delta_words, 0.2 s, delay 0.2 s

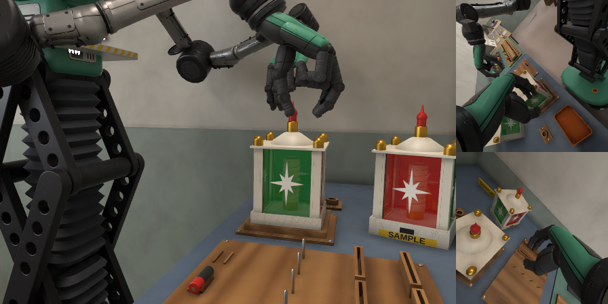R 114 4 551, 0 100 1, 99 0 -14, 25, tips 15 26 124, 24 67 125, 6 67 125, -10 40 66, -21 39 60. L 116 -3 817, 1 100 0, 49 -1 87, 26, tips 15 -26 124, 24 -67 125, 6 -67 125, -10 -40 66, -22 -39 59. Base. Camera 1028, 0 13 99, 100 0 0

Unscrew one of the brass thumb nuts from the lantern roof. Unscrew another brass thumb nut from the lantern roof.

R right 19 down 11 away 28 cw 2 open 1t500500500i500500501m500500500r500500500l500500500 L left 13 down 15 near 32 cw 16 open 1t500500500i500500501m500500500r500500501l500500500 B500500500
